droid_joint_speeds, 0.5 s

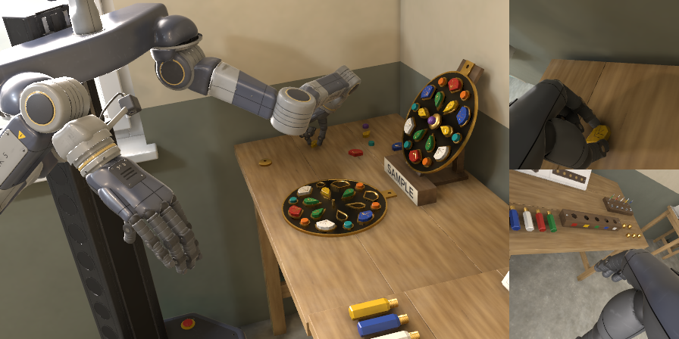R joints 69 85 -50 100 74 -97 22, 478 -350 314, 0 0 -100, 100 0 0, 96, tips 15 -12 123, 21 106 124, 4 106 125, -13 107 122, -28 104 102. L joints 15 68 90 70 -106 -88 100, 242 569 15, -1 0 -100, 100 5 -1, 7, tips 15 -31 125, 15 -63 126, 7 -43 74, -10 -40 66, -22 -39 59. Torso joints 527. Base. Camera 969 -790 752, -51 72 -47, 84 52 -12

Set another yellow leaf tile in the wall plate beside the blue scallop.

[0.00, 0.00, 0.00, 0.00, 0.00, 0.00, 0.00, 0.00, 0.000, 0.000, 0.000, 0.000, 0.000, 0.000, 0.000, 0.000, 0.000, 0.000, 0.000, 0.000, 0.000, 0.000, 0.000, -0.34, 0.09, -0.02, 0.28, -0.06, 0.01, -0.23, 1.00, 0.003, -0.038, -0.011, 0.003, 0.024, -0.012, 0.000, 0.000, -0.009, 0.000, -0.001, -0.009, 0.002, -0.002, -0.006, 0.000, 0.000, 0.000, 0.000]
